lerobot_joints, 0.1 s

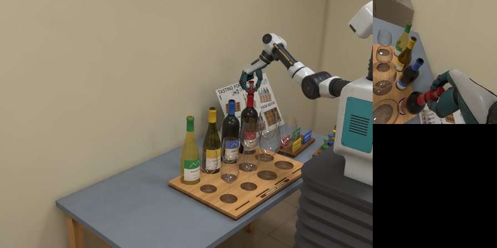R joints 71 16 48 36 -96 -48, 665 -309 334, 0 -1 -100, 70 71 0, 24, tips 15 26 124, 24 65 125, 6 66 125, -10 42 56, -22 42 51. Torso joints 403. Base. Camera -493 1298 989, 64 -66 -39, -72 -70 0
{"j1.pos": 71.3, "j2.pos": 15.9, "j3.pos": 47.8, "j4.pos": 36.2, "j5.pos": -95.9, "j6.pos": -48.2, "grip.pos": 25, "thumb_x.pos": 15.2, "thumb_y.pos": 26.4, "thumb_z.pos": 123.7, "index_x.pos": 23.6, "index_y.pos": 65.1, "index_z.pos": 125.2, "middle_x.pos": 6.0, "middle_y.pos": 66.0, "middle_z.pos": 124.6, "ring_x.pos": -10.3, "ring_y.pos": 42.5, "ring_z.pos": 56.0, "little_x.pos": -21.8, "little_y.pos": 41.7, "little_z.pos": 50.6, "t1.pos": 402.9, "forward.pos": 0.0, "left.pos": 0.0, "turn_left.pos": 0.0}

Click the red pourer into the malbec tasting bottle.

{"j1.pos": 71.1, "j2.pos": 15.9, "j3.pos": 47.1, "j4.pos": 36.2, "j5.pos": -95.2, "j6.pos": -48.7, "grip.pos": 10, "thumb_x.pos": 19.2, "thumb_y.pos": 63.0, "thumb_z.pos": 107.8, "index_x.pos": 21.0, "index_y.pos": 46.8, "index_z.pos": 118.6, "middle_x.pos": 5.4, "middle_y.pos": 49.5, "middle_z.pos": 117.1, "ring_x.pos": -10.1, "ring_y.pos": 42.1, "ring_z.pos": 56.0, "little_x.pos": -21.1, "little_y.pos": 40.9, "little_z.pos": 51.0, "t1.pos": 402.9, "forward.pos": -0.1, "left.pos": 0.2, "turn_left.pos": 0.0}
